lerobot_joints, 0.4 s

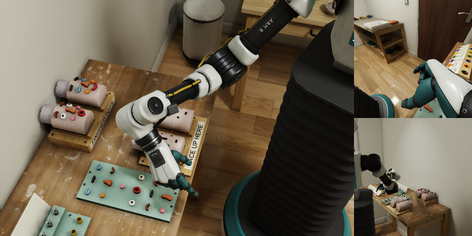R joints 29 23 78 74 -100 -24, 473 -218 142, -43 44 -79, 70 71 2, 55, tips 15 -2 124, 15 93 127, 6 43 74, -10 40 66, -22 39 60. Torso joints 446. Base. Camera 948 95 1107, -50 -38 -78, -61 79 1
{"j1.pos": 29.0, "j2.pos": 22.8, "j3.pos": 78.2, "j4.pos": 73.8, "j5.pos": -100.3, "j6.pos": -23.6, "grip.pos": 57, "thumb_x.pos": 14.8, "thumb_y.pos": -1.6, "thumb_z.pos": 124.5, "index_x.pos": 14.7, "index_y.pos": 93.4, "index_z.pos": 126.6, "middle_x.pos": 5.8, "middle_y.pos": 43.1, "middle_z.pos": 74.2, "ring_x.pos": -10.1, "ring_y.pos": 40.4, "ring_z.pos": 65.9, "little_x.pos": -21.7, "little_y.pos": 38.9, "little_z.pos": 59.6, "t1.pos": 445.5, "forward.pos": 0.0, "left.pos": 0.0, "turn_left.pos": 0.0}

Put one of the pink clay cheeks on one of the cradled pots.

{"j1.pos": 32.2, "j2.pos": 19.8, "j3.pos": 71.6, "j4.pos": 65.0, "j5.pos": -98.1, "j6.pos": -40.2, "grip.pos": 30, "thumb_x.pos": 16.2, "thumb_y.pos": 16.8, "thumb_z.pos": 106.5, "index_x.pos": 15.9, "index_y.pos": 77.2, "index_z.pos": 107.4, "middle_x.pos": 5.9, "middle_y.pos": 43.1, "middle_z.pos": 74.1, "ring_x.pos": -9.9, "ring_y.pos": 40.8, "ring_z.pos": 66.4, "little_x.pos": -21.2, "little_y.pos": 38.8, "little_z.pos": 59.7, "t1.pos": 445.5, "forward.pos": 0.0, "left.pos": 0.0, "turn_left.pos": 0.0}
